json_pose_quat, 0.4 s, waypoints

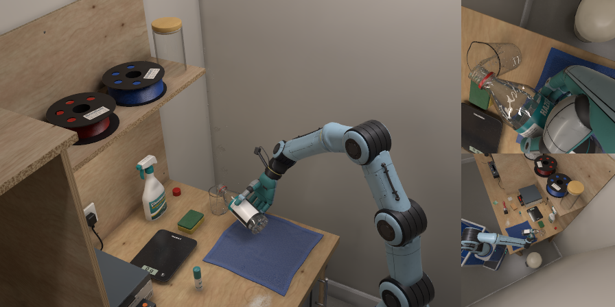R 768 382 103, -36 88 -31, 33 -19 -92, 58, tips 17 16 148, 25 93 149, 5 92 150, -15 92 145, -33 89 130. Camera -717 724 1400, 80 -17 -57, -25 -97 -5
{"arm": {"position": [0.768, 0.382, 0.103], "rotation": [0.586, -0.770, -0.249, 0.045], "gripper": 0.058, "thumb": [0.017, 0.016, 0.148], "index": [0.025, 0.093, 0.149], "middle": [0.005, 0.092, 0.150], "ring": [-0.015, 0.092, 0.145], "little": [-0.033, 0.089, 0.130]}}

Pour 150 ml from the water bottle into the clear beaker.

{"arm": {"position": [0.768, 0.381, 0.108], "rotation": [0.583, -0.774, -0.240, 0.058], "gripper": 0.044, "thumb": [0.020, 0.044, 0.143], "index": [0.024, 0.075, 0.146], "middle": [0.005, 0.081, 0.147], "ring": [-0.015, 0.087, 0.144], "little": [-0.033, 0.087, 0.130]}}
